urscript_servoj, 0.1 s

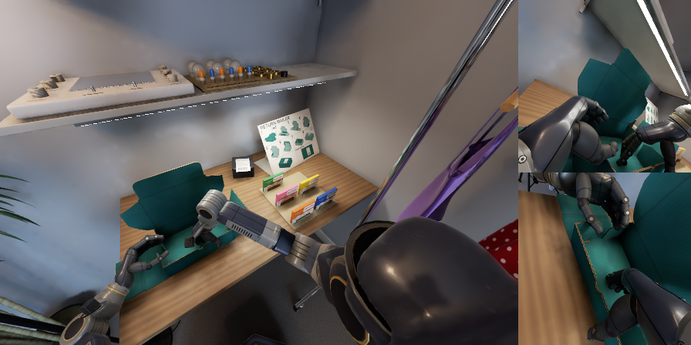R joints 19 37 -53 87 29 -90 1, 471 -59 34, -23 -20 -95, 75 58 -31, 90, tips 14 -1 125, 22 111 122, 4 97 126, -12 96 121, -28 96 107. L joints -21 11 43 72 90 -70 -34, 519 86 87, 11 -98 -17, -94 -5 -33, 42, tips 17 -19 124, 21 -76 125, 4 -76 125, -12 -72 121, -27 -77 109. Torso joints 580. Base. Camera 100 -45 651, 66 -40 -64, -52 -86 0
servoj([0.3237, 0.6420, -0.9299, 1.5264, 0.5130, -1.5678, 0.0176]) # right
rq_move(16) # right
set_thumb([0.014, -0.001, 0.125]) # right
set_index([0.022, 0.111, 0.122]) # right
set_middle([0.004, 0.097, 0.126]) # right
set_ring([-0.012, 0.096, 0.121]) # right
set_little([-0.028, 0.096, 0.107]) # right
servoj([-0.3682, 0.1912, 0.7473, 1.2499, 1.5783, -1.2175, -0.5872]) # left
rq_move(144) # left
set_thumb([0.017, -0.019, 0.124]) # left
set_index([0.021, -0.076, 0.125]) # left
set_middle([0.004, -0.076, 0.125]) # left
set_ring([-0.012, -0.072, 0.121]) # left
set_little([-0.027, -0.077, 0.109]) # left
set_torso([0.580])
set_base([0.000, 0.000, 0.0000])

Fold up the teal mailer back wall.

servoj([0.3760, 0.6453, -0.8988, 1.6365, 0.5686, -1.6216, -0.0411]) # right
rq_move(21) # right
set_thumb([0.014, -0.002, 0.125]) # right
set_index([0.022, 0.104, 0.123]) # right
set_little([-0.028, 0.097, 0.107]) # right
servoj([-0.3629, 0.1974, 0.7495, 1.2164, 1.5673, -1.2168, -0.5976]) # left
rq_move(127) # left
set_thumb([0.010, -0.012, 0.123]) # left
set_index([0.021, -0.076, 0.126]) # left
set_ring([-0.017, -0.078, 0.122]) # left
set_little([-0.027, -0.079, 0.109]) # left
set_base([0.000, 0.000, -0.0003])
